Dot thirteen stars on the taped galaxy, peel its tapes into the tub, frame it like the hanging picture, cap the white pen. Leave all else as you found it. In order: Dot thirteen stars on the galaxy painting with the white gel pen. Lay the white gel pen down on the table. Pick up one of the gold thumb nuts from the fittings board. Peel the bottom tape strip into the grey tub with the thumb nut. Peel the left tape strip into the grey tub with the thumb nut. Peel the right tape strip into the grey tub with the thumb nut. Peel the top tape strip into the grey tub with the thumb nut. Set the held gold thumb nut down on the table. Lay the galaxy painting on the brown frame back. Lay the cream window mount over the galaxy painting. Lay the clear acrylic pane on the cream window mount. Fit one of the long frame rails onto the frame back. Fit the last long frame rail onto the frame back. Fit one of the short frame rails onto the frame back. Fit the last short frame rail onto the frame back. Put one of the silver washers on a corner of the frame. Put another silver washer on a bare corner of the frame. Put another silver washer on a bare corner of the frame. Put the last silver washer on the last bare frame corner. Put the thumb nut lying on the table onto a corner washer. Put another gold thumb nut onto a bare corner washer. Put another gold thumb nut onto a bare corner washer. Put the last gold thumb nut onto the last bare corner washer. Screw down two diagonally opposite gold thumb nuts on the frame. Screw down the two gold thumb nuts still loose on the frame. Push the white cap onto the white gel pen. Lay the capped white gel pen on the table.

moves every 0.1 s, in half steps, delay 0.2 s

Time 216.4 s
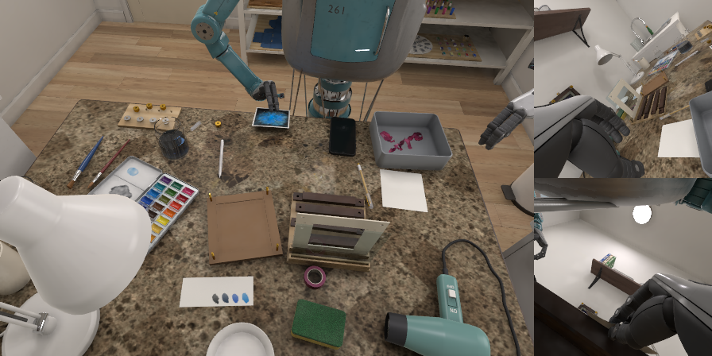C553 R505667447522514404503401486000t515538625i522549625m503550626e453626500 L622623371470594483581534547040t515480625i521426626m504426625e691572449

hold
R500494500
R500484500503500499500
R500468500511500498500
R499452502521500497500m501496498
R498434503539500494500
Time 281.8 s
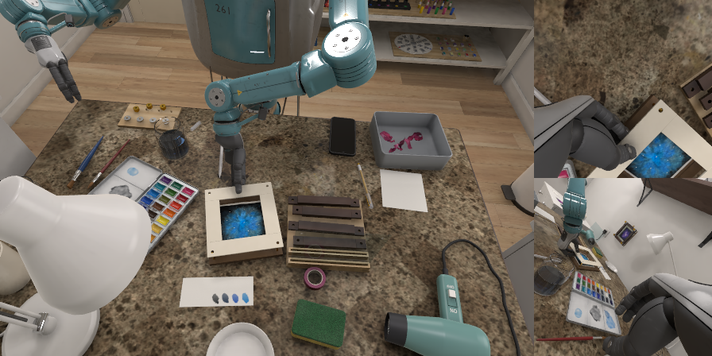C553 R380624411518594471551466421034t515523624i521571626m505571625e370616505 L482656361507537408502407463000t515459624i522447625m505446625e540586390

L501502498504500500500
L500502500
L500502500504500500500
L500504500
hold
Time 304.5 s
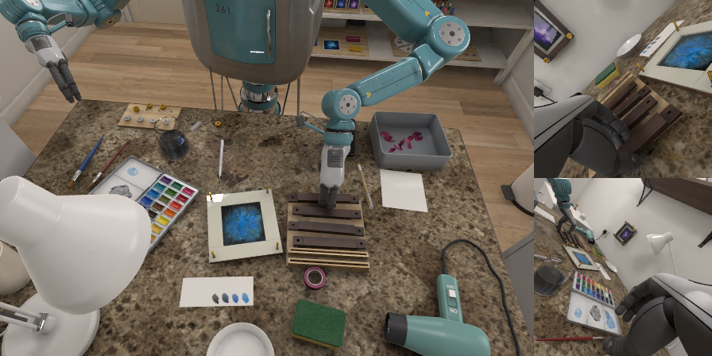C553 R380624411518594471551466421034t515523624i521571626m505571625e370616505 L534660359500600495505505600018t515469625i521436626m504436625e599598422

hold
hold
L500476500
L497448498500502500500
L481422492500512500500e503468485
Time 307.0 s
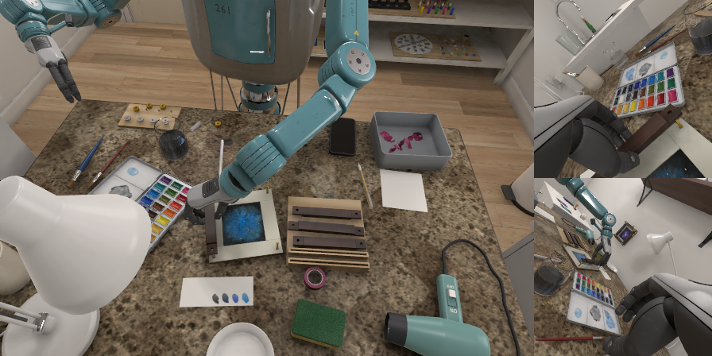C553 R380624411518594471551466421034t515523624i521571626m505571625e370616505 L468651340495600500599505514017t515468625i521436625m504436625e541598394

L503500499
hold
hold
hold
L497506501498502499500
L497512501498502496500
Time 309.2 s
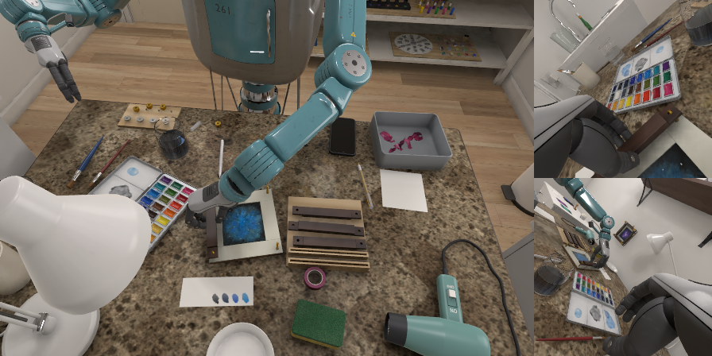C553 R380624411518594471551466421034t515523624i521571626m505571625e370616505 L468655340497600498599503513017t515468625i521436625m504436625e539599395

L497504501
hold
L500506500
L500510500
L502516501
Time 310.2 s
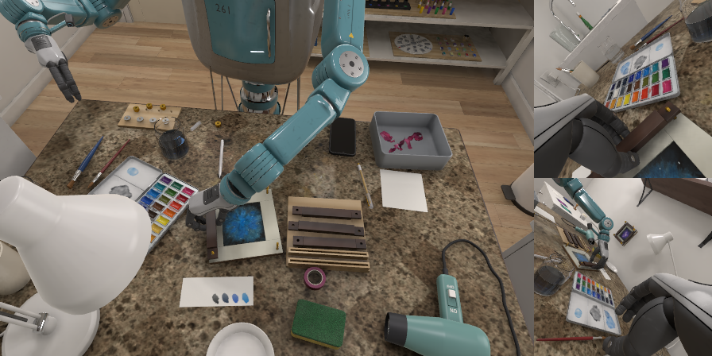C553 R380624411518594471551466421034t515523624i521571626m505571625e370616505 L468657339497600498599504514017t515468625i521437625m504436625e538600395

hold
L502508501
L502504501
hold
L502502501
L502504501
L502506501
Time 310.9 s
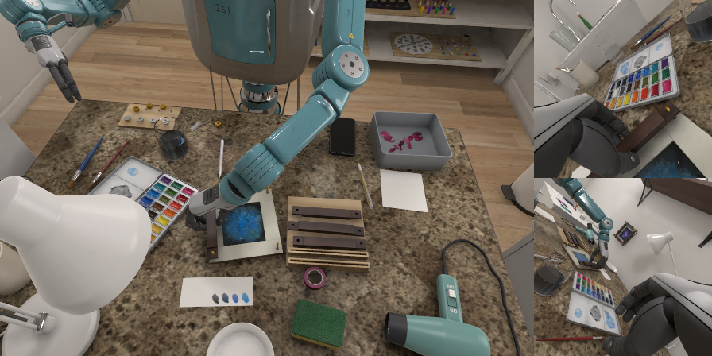C553 R380624411518594471551466421034t515523624i521571626m505571625e370616505 L468657340497600498599503513017t515468624i521437625m504436624e538600395

L500504500
hold
L500502500
hold
hold
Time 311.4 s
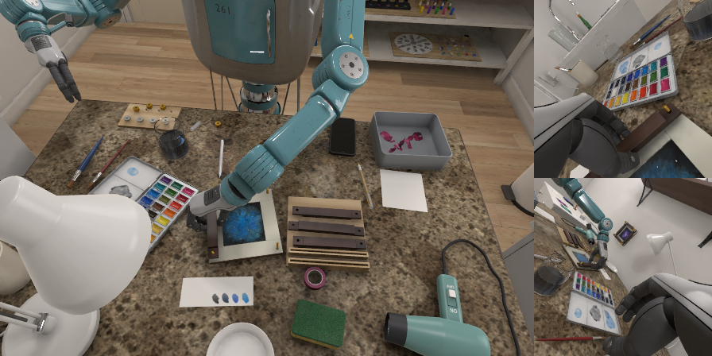C553 R380624411518594471551466421034t515523624i521571626m505571625e370616505 L468658340497600498599503513017t515468624i521436625m504436624e538600395

Lt502485496i499510497m501505499
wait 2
L498500499503500499500
L498500499504502500500
L498500499504502500500
L500502500504500500500
L500502500504500500500
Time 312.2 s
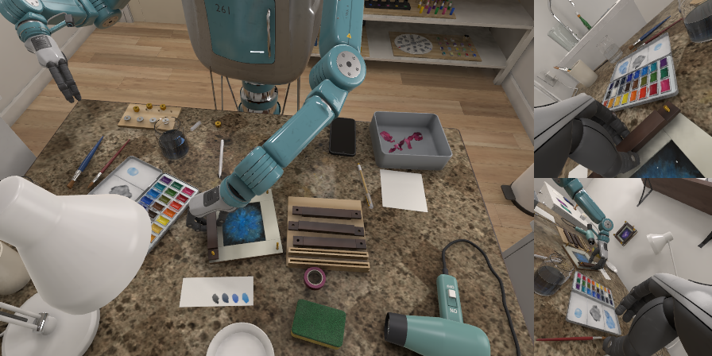C553 R380624411518594471551466421034t515523624i521571626m505571625e370616505 L468659340497600500599503513017t515468625i521436625m505436625e536600395

L500502500504500500500
hold
L500502500
hold
hold
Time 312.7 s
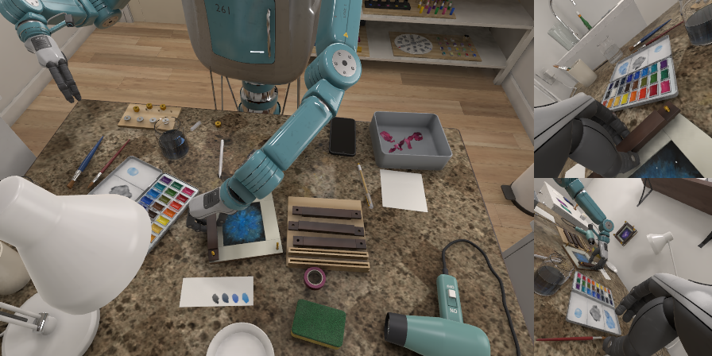C553 R380624411518594471551466421034t515523624i521571626m505571625e370616505 L468659340497600503599503513017t515468625i521436625m505436625e534599395

Lt501492498i500505499m500503499
Lt499500500i500501500m500501500
Lt500501500i500499500m500499500
Lt500502500i500499500m500498500
Lt500502500i500498500m500498500
Lt500503500i500498500m500497500
Lm500499500
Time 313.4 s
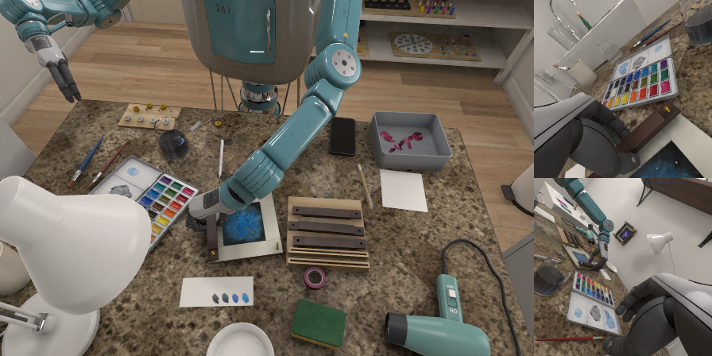C553 R380624411518594471551466421034t515523624i521571626m505571625e370616505 L468659340497600503599503513020t515470625i521435626m505435625e534599395

Lt500503500
Lt500503500i500501500m500501500
hold
L500490500
L500470500
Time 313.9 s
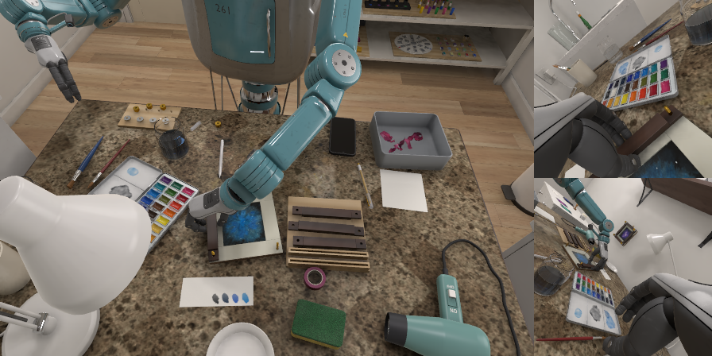C553 R380624411518594471551466421034t515523624i521571626m505571625e370616505 L468659340497600503599503513024t515472624i521433626m505433625e534599395

L513446499500492500500e545482489
L535428497500480500500
L570438498498460499500i500499500
L610468500498436499500
L633490500499422502500
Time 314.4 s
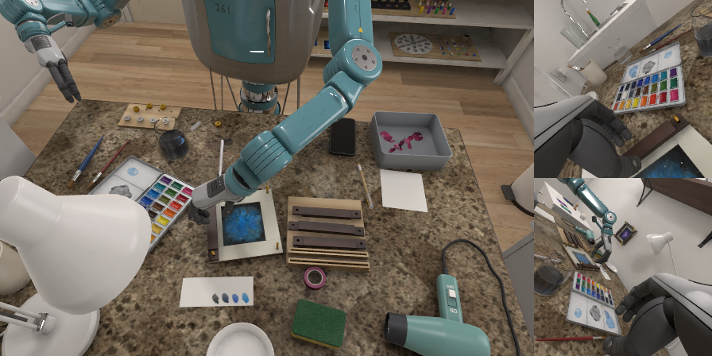C553 R380624411518594471551466421034t515523624i521571626m505571625e371616505 L476646339497600502596502528025t515473624i521434626m505433625e550596394

L638496501499418502500
L636498500497418501500
L637500498497416501500
L637504498498416499500
L637510498498418499500
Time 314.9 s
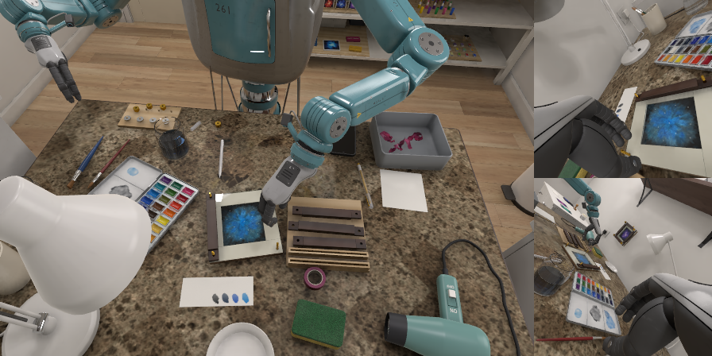C553 R380624411518594471551466421034t515523624i521571626m505571625e371616505 L512644339497600497552504585026t515474624i521433626m505433625e584595406

L606522498498436499500
L556536498498466499500
L516536498500488500500
L500520500
hold
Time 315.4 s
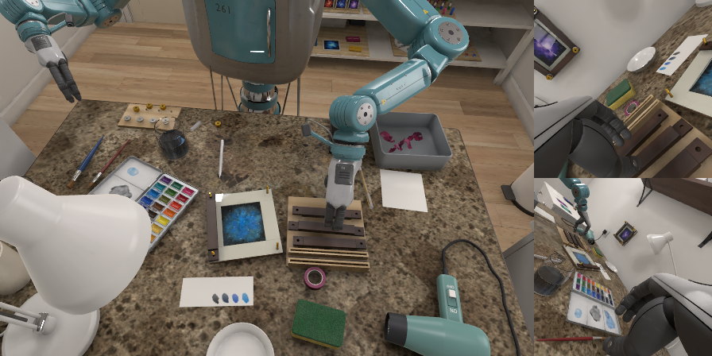C553 R380624411518594471551466421034t515523624i521571626m505571625e371616505 L534650339500600495510505599026t515474624i521433626m505433625e593595413

hold
hold
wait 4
L498512499e498498496
L497524498
L498532496
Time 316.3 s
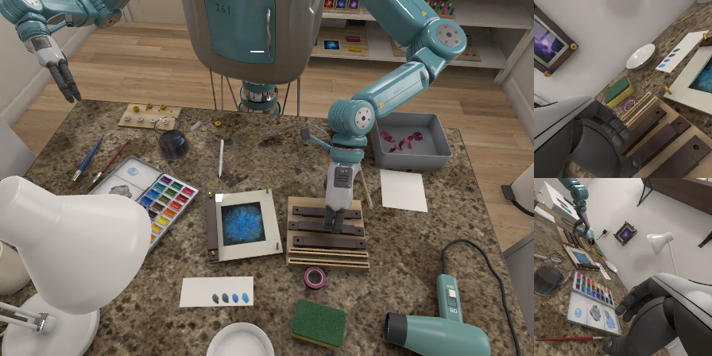C553 R380624411518594471551466421034t515523624i521571626m505571625e370616505 L534652339499600495509505599026t515474624i521433626m505433625e592596413

L499536497
L501530498
L500520500
L499512502
L501510503m499499500
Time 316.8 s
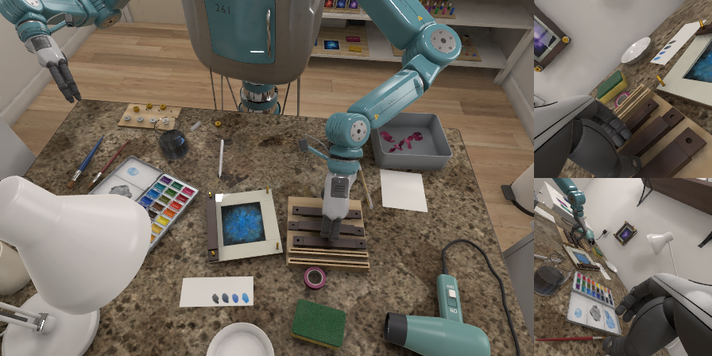C553 R380624411518594471551466421034t515523624i521571626m505571625e370616505 L533659338499600495509505599025t515474624i521433626m505434625e591598413

hold
Lm499497501
hold
Lm500497501
Lt500499500
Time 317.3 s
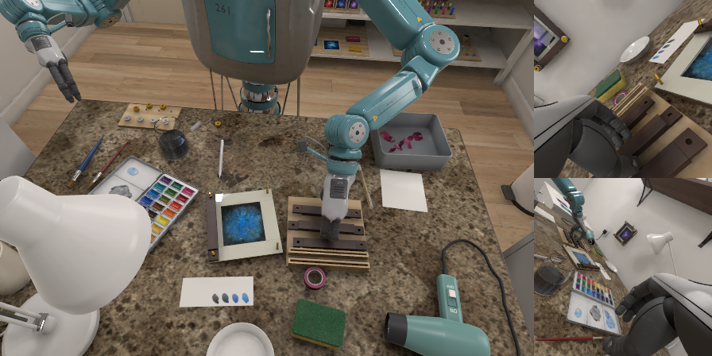C553 R380624411518594471551466421034t515523624i521571626m505571625e370616505 L533660339499600494509506599025t515474624i521433626m504434625e590599413

hold
Lt500496500i500505500m500503500
Lt500495500i500506500m500505500
Lt500495500i500506500m500505500
Lt500497500i500502500m500505500
Lt500498499i500503499m500501499
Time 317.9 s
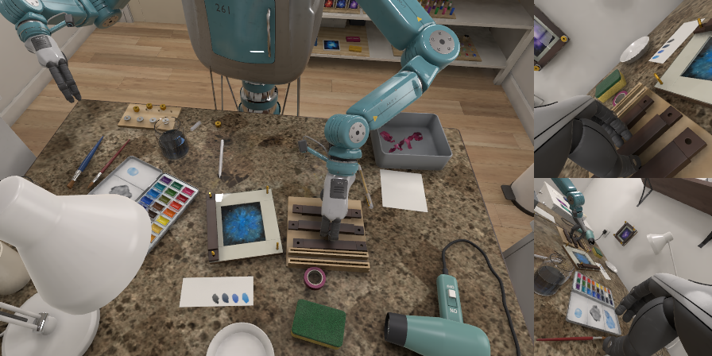C553 R380624411518594471551466421034t515523624i521571626m505571625e370616505 L533660339499600495509505599021t515472625i521436626m504435625e590599413

Lt501492498i500506498m501502499
Lt501487496i499509497m501503498
Lt501483495i499511496m500504498
Li499510497
hold
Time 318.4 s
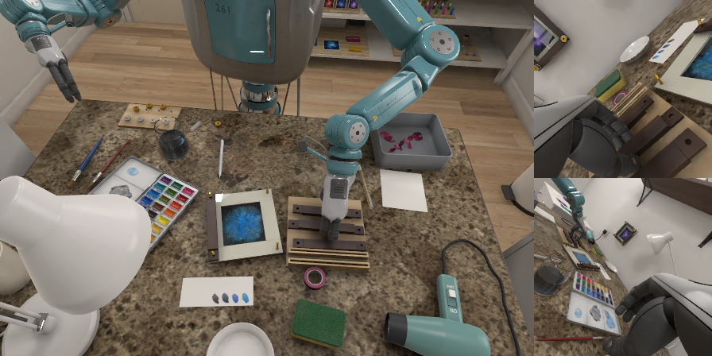C553 R380624411518594471551466421034t515523624i521571626m505571625e370616505 L533660339499600495509505599018t515471624i521439626m504437625e590599413

hold
L501478498
L498452499500504500500
L484424502500520500500
L468416508500540500500
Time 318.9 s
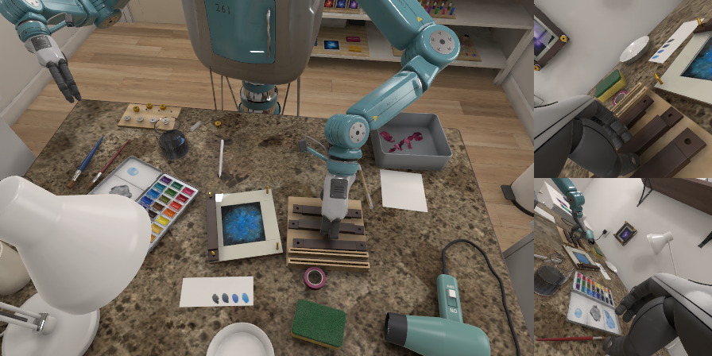C553 R380624411518594471551466421034t515523624i521571626m505571625e370616505 L533659339499600495509505599017t515470624i521438626m504438625e591599413

L456436509500558500500
L445468512500570500500
L440490511500576500500
L440496511500576500500
L440500511500576500500
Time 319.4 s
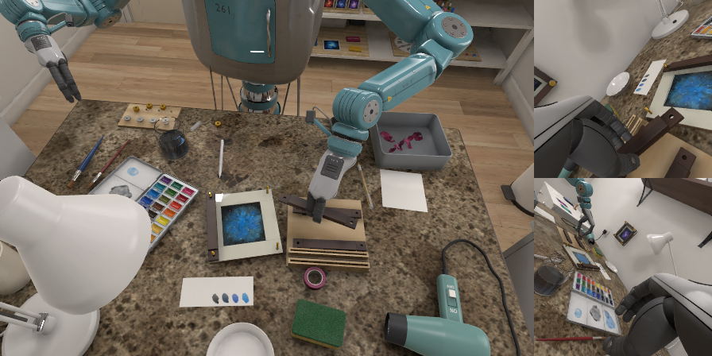C553 R380624411518594471551466421034t515523624i521571626m505571625e370616505 L524643341498600496547505588017t515470624i521438626m504437625e592591411

L440502511500578500500
L439510513500578500500
L442518512500572500500
L460534510500550500500
L482544505499524502500
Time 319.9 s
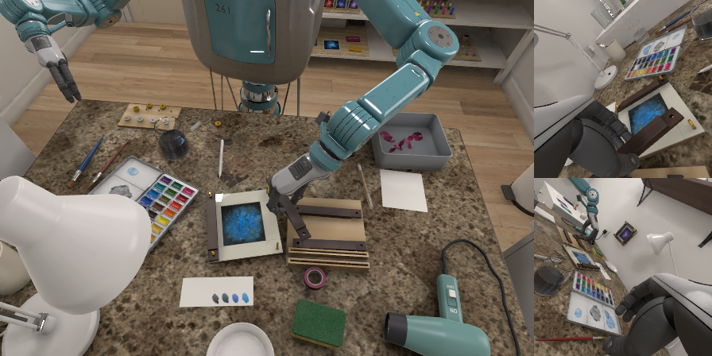C553 R380624411518594471551466421034t515523624i521571626m505571625e370616505 L507644344496600498595505531017t515470624i521438626m504437625e578594402

L496532502
L500512500500502500500
hold
L500500500
hold
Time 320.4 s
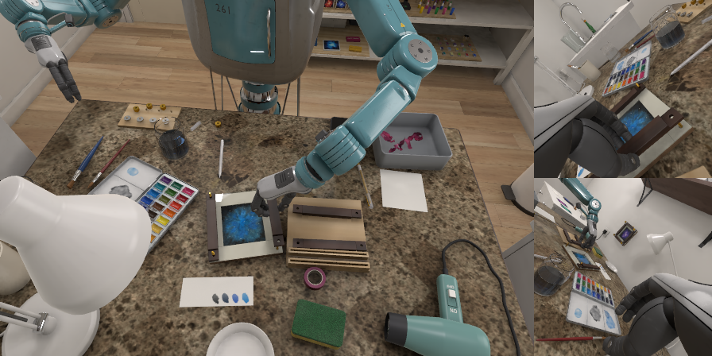C553 R380624411518594471551466421034t515523624i521571626m505571625e370616505 L503651345495600499599505514017t515470624i521438626m504437625e573598401

L499506502503498499500
L497510501504496498500
L497510501
L500506500e499496497
L500504500e499496497
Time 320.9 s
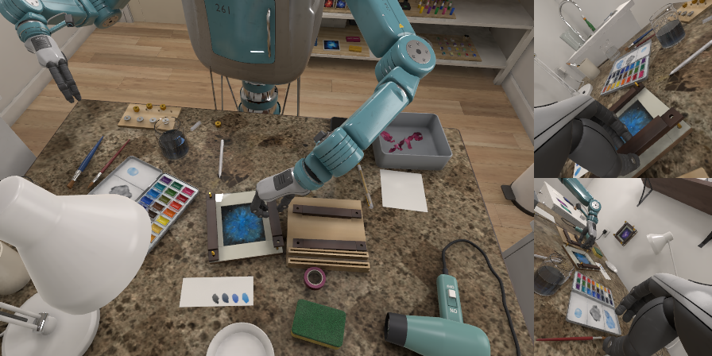C553 R380624411518594471551466421034t515523624i521571626m505571625e370616505 L502652345496600501599504516017t515470624i521438626m504437625e573598401

L498502499e498498499
L497504501e498502499
L500506500
L502506501t503485496i500511496
L502504501
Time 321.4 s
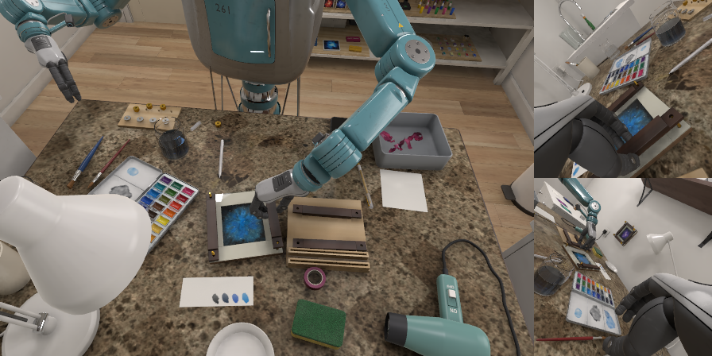C553 R380624411518594471551466421034t515523624i521571626m505571625e370616505 L502654345496600501599504516017t515470624i521438626m504437625e572598400

L500502500
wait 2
L500500500
hold
L500504500
L500508500
hold
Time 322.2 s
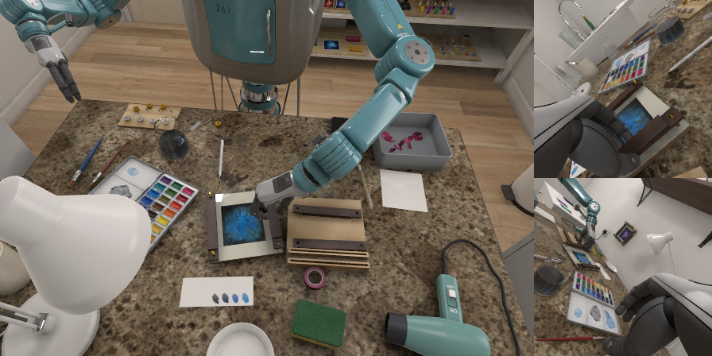C553 R380624411518594471551466421034t515523624i521571626m505571625e370616505 L502654345496600501599504516017t515470624i521439625m504438625e572598401

L500504500
L500504500
L500504500
hold
L498502499
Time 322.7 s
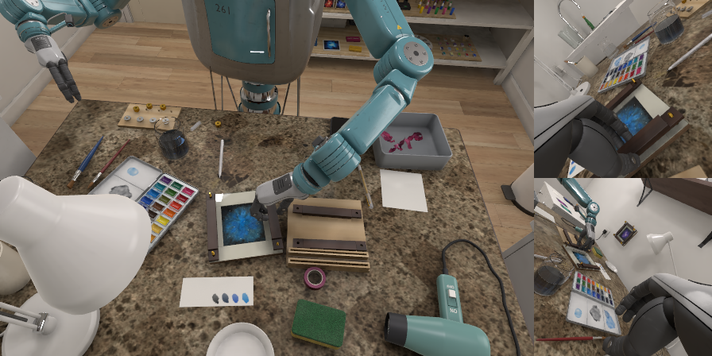C553 R380624411518594471551466421034t515523624i521571626m505571625e370616505 L502656345496600501599504516017t515470624i521439625m504438625e572599401

L500504500
L500506500
L500508500
L500508500
hold
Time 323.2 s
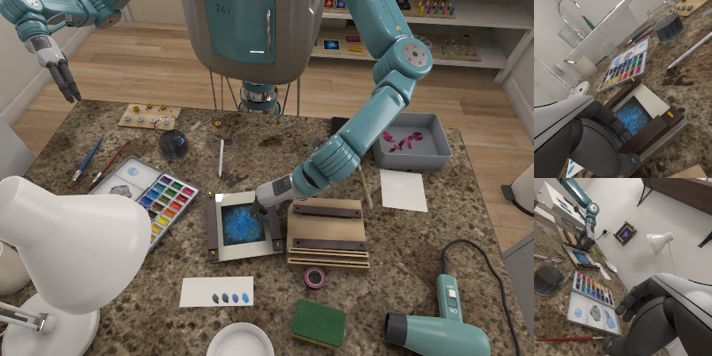C553 R380624411518594471551466421034t515523624i521571626m505571625e370616505 L502657345496600501599504516017t515470624i521439625m504438625e571599401

hold
hold
L500502500t501492498i500505498m500502499
L500506500t499500500i500501500m500501500
Lt500501500i500499500m500499500
L500500500t500501500i500498500m500498500
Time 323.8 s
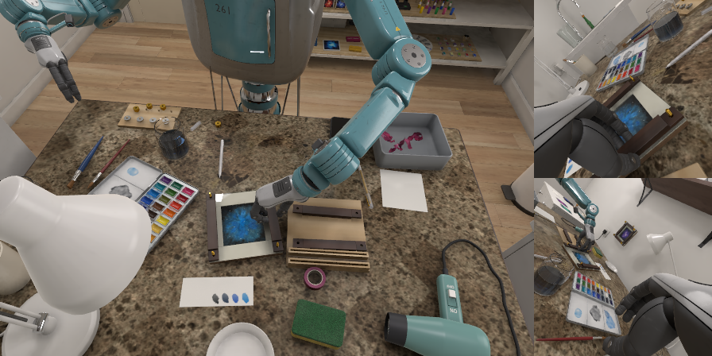C553 R380624411518594471551466421034t515523624i521571626m505571625e370616505 L502658345496600501599504516018t515471624i522438625m504437625e571600401

L500482500t500502500i500498500m500497500
L503460499500498500500t500502500i500497500m500497500
L518440502500482500500t500503500i500496500m500497500
L536434504498460499500t500501500i500496500
L551452507498442499500
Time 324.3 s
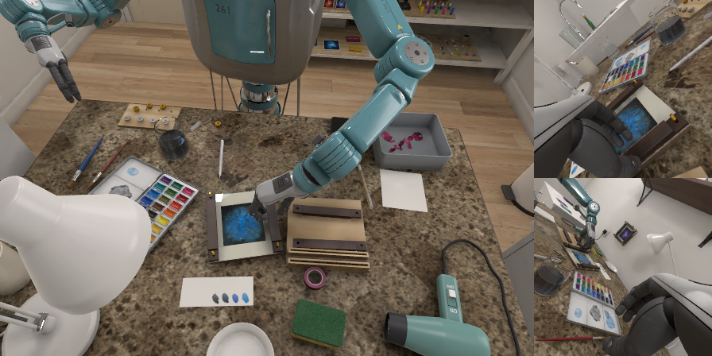C553 R380624411518594471551466421034t515523624i521571626m505571625e370616505 L503653345496600501598504518024t515474624i522435626m504434625e572598401

L559478508500430500500m500499500
L564494508500422500500
L566498509499422502500
L566498509499422502500
L567500507499420502500
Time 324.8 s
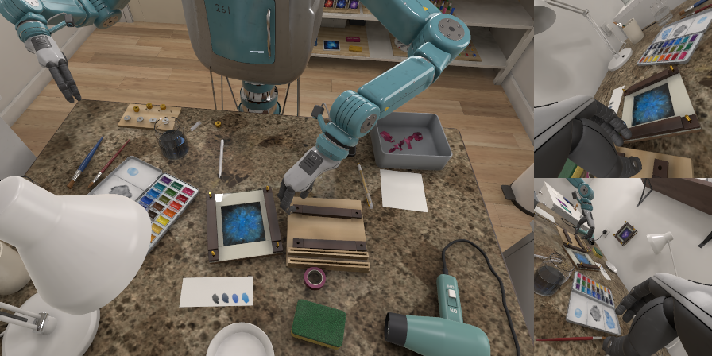C553 R380624411518594471551466421034t515523624i521571626m505571625e370616505 L519644347497600497567504574028t515475624i522432626m504432625e593591412

L566508505500420500500e520498520
L562518504498426499500e512504515
L538532503498452499500e500512507
L516538501500480500500
L503526499
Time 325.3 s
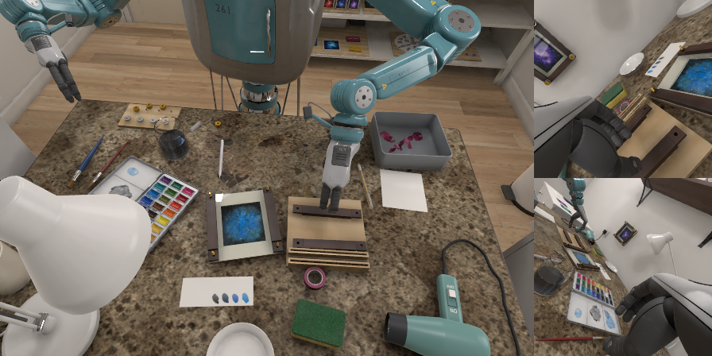C553 R380623411518594471551466421034t515523624i521571626m505571625e370616505 L535648349500600494511506599028t515475624i522432626m504432625e598591417

L500510500
L500502500500500500500
L500500500
L500502500
L500512500
L500524500
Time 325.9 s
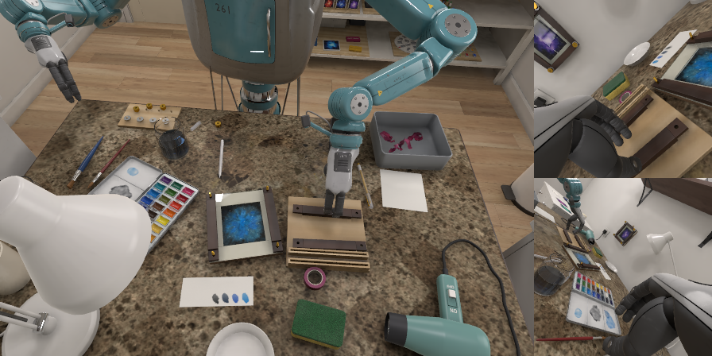C553 R380624411518594471551466421034t515523624i521571626m505571625e371616505 L535651349500600495508505600028t515475624i522432626m504432625e597593417

L500534500
L499538502
L502532501
L500520500
hold
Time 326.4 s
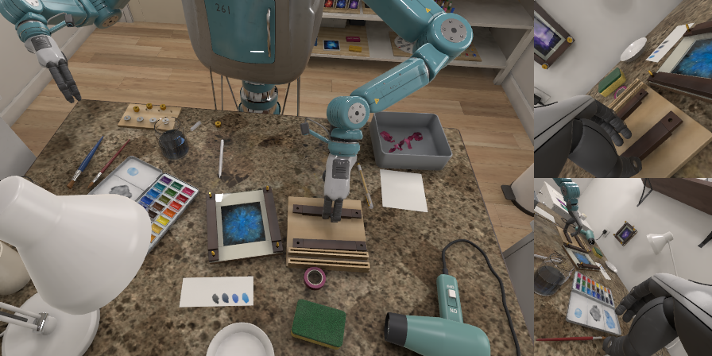C553 R380624411518594471551466421034t515523624i521571626m505571625e371616505 L535659349500600495508505600028t515475624i522432626m504432625e596596417

L500502500
Lt501500500
hold
Lt501497500i499504500m501502501
Lt501495500i499506500m501504501
Li500506500m500505500
L500502500t500495500i500506500m500506500
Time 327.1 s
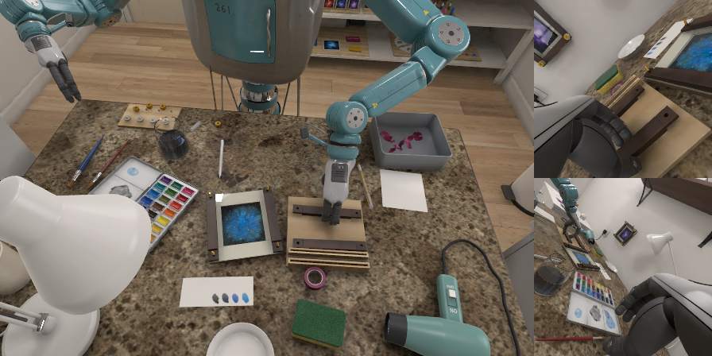C553 R380624411518594471551466421034t515523624i521571626m505571625e371616505 L535660349500600495508505600024t515473625i521435626m504434626e596596418

Lt500497500i500502500m500506500
Lt500498499i500502499m500501499
Lt501493498i500505498m500501498
Lt501487496i500509497m500503498
Lt502484495i499510497m500505498
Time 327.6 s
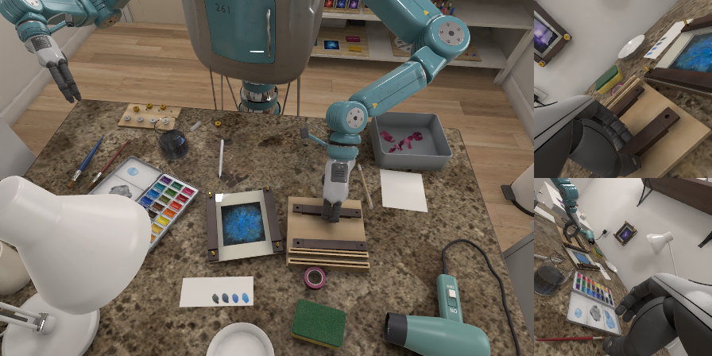C553 R380624411518594471551466421034t515523624i521571626m505571625e371616505 L535660349500600495508505600019t515472625i521438625m504437625e596596418

hold
hold
L500478500t501486496
L498452499
L483424489
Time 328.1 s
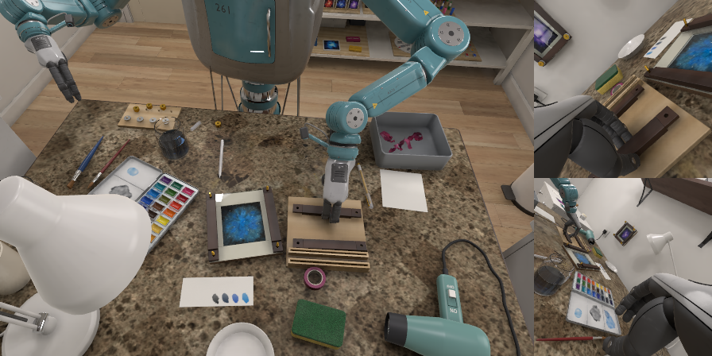C553 R380624411518594471551466421034t515523624i521571626m505571625e371616505 L535659349500600495508505600017t515470624i521438626m504438625e596596418

L464414482500496500500
L435436468500490500500e448506452
L411470454500488500500e416522438
L399490446500486500500
L399498446500486500500
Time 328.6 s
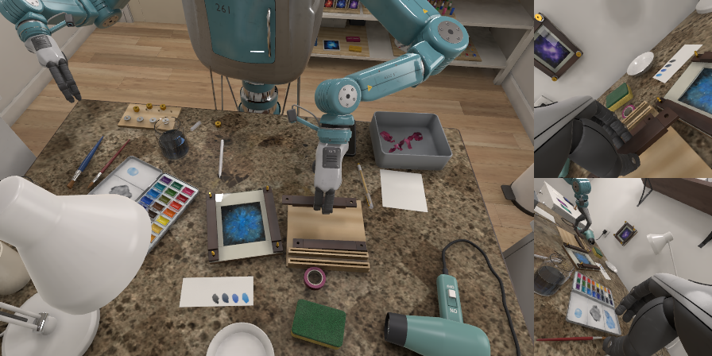C553 R380624411518594471551466421034t515523624i521571626m505571625e370616505 L523643342500600495503505600017t515470624i521438625m504438625e587595408

L399498446498486499500
L398502448498486499500
L398510448497486501500
L407520452497486501500
L441536469
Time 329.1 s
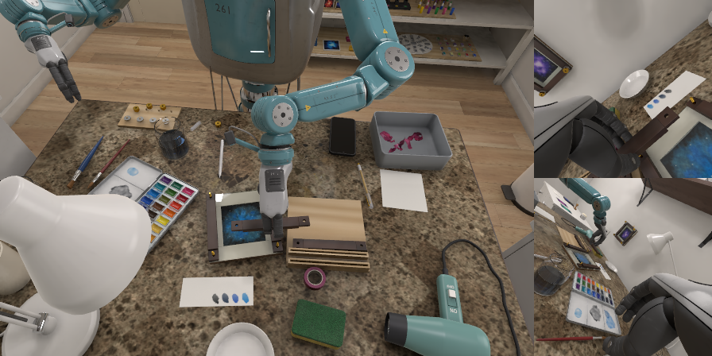C553 R380624411518594471551466421034t515523624i521571626m505571625e370616505 L496643328501600495490505599017t515470624i521438625m504438625e555599396

L477546488497496501500
L498534496
L501514498
Le502494497
hold
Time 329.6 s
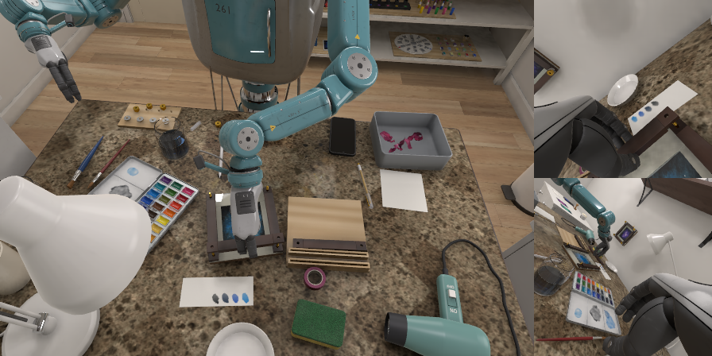C553 R380624411518594471551466421034t515523624i521571626m505571625e370616505 L488651324501600494485506599017t515470624i521438625m504438625e543601396

hold
L503506499
L501512498500498500500
L501516498
L501516498499498502500
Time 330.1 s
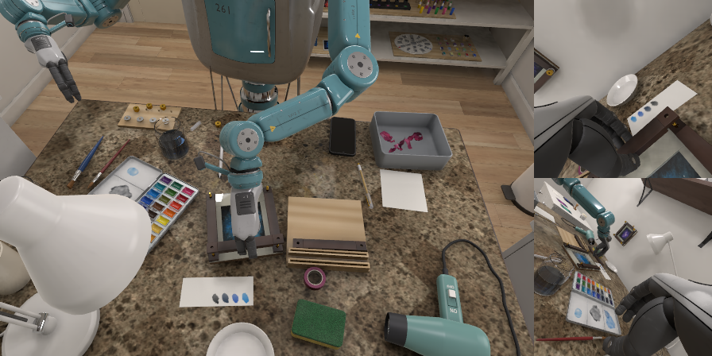C553 R380624411518594471551466421034t515523624i521571626m505571625e371616505 L488652324501600494485506599017t515470624i521438625m504438625e543601396

L501512498
hold
L500504500
L500506500
L500508500
L500510500
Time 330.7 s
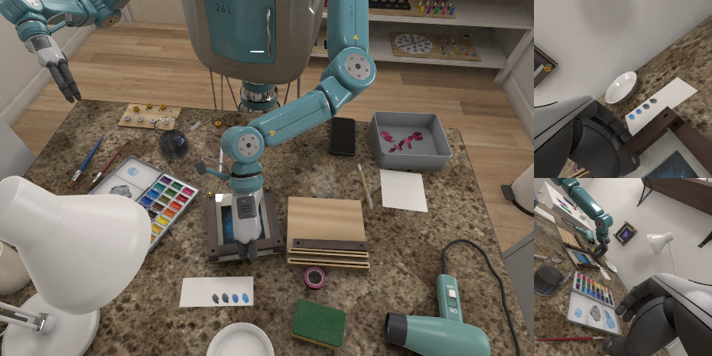C553 R380623411518594471551466421034t515523624i521571626m505571625e371616505 L488654323500600493484506598017t515470624i521439625m504438625e542602396

hold
hold
hold
hold
hold
hold
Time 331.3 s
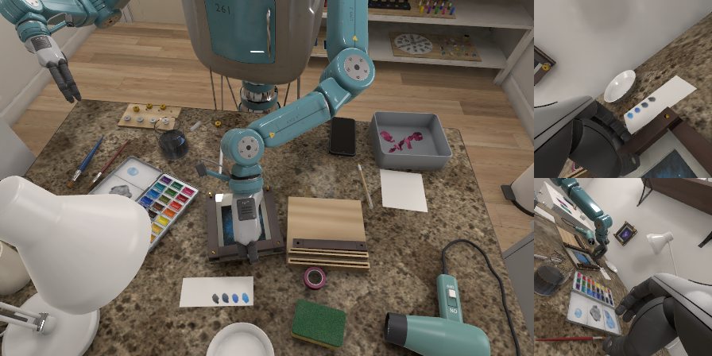C553 R380624411518594471551466421034t515523624i521571626m505571625e371616505 L488656323500600494484506598017t515470624i521439625m504438625e542602396

L500502500499500502500
L500504500496500502500
L502506501
L502508501
L500506500
L500506500
hold
